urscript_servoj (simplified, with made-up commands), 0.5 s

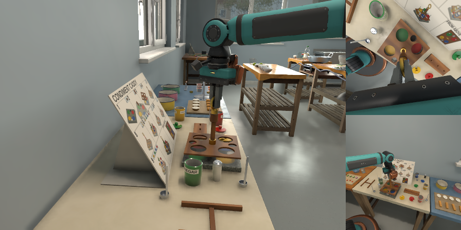R joints 24 -8 104 0 84 99, 528 -212 196, 0 0 -100, 83 -55 0, 7. Camera 503 576 408, 20 -93 -31, -98 -21 1
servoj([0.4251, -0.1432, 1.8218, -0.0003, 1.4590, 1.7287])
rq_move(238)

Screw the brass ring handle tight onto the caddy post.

servoj([0.4234, -0.1411, 1.8207, -0.0013, 1.4615, 2.8191])
rq_move(255)
